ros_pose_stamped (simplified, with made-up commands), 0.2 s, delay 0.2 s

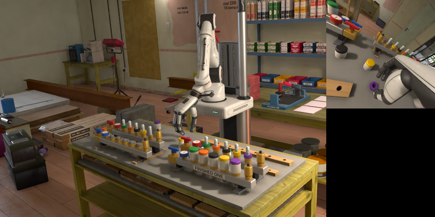R 518 162 74, 0 0 -100, 94 -34 0, 39, tips 21 36 177, 34 96 178, 9 97 178, -14 57 94, -30 55 84. Base. Camera 1916 1473 742, -66 -70 -27, -71 70 -8
pose: {position: {x: 0.5180, y: 0.1618, z: 0.0739}, orientation: {x: 0.819, y: 0.574, z: -0.002, w: 0.000}}
gripper: {position: 0.0389}
thumb: {thumb_x: 0.0211, thumb_y: 0.0363, thumb_z: 0.1767}
index: {index_x: 0.0335, index_y: 0.0964, index_z: 0.1782}
middle: {middle_x: 0.0093, middle_y: 0.0967, middle_z: 0.1779}
ring: {ring_x: -0.0137, ring_y: 0.0571, ring_z: 0.0939}
little: {little_x: -0.0301, little_y: 0.0551, little_z: 0.0842}
base: {forward: 0.0000, left: 0.0000, turn_left: 0.000}

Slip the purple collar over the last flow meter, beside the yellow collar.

pose: {position: {x: 0.5170, y: 0.1624, z: 0.0635}, orientation: {x: 0.819, y: 0.574, z: -0.005, w: -0.003}}
thumb: {thumb_x: 0.0213, thumb_y: 0.0366, thumb_z: 0.1768}
index: {index_x: 0.0335, index_y: 0.0971, index_z: 0.1782}
middle: {middle_x: 0.0092, middle_y: 0.0967, middle_z: 0.1779}
ring: {ring_x: -0.0138, ring_y: 0.0572, ring_z: 0.0941}
little: {little_x: -0.0298, little_y: 0.0551, little_z: 0.0842}
base: {forward: 0.0000, left: 0.0002, turn_left: 0.000}
